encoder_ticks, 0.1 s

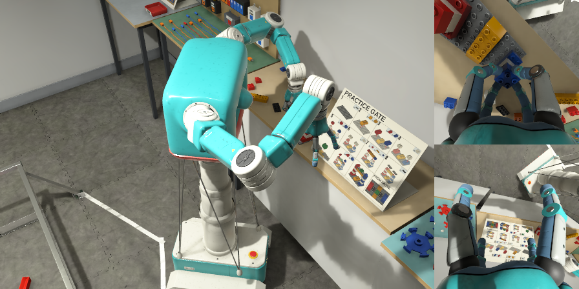R joints 86 75 -50 111 -68 110 142, 383 -294 409, -1 0 -100, -15 99 0, 126, tips 0 -73 123, 72 0 123, 0 72 123, -72 0 123. L joints 44 72 -67 129 -113 77 -78, 312 303 71, -1 0 -100, -82 -57 1, 25, tips 0 20 123, 18 0 122, 0 -19 123, -21 0 122. Torso joints 502. Base. Camera 329 -1361 1375, -16 72 -67, 98 18 -5
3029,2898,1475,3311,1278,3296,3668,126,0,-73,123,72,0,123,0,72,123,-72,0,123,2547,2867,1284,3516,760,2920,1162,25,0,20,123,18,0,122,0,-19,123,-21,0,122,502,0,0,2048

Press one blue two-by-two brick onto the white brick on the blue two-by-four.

3029,2898,1475,3311,1278,3296,3669,126,0,-73,123,72,0,123,0,72,123,-72,0,123,2544,2865,1281,3512,756,2918,1161,10,0,-4,109,-12,0,102,0,15,100,12,0,101,502,0,0,2048
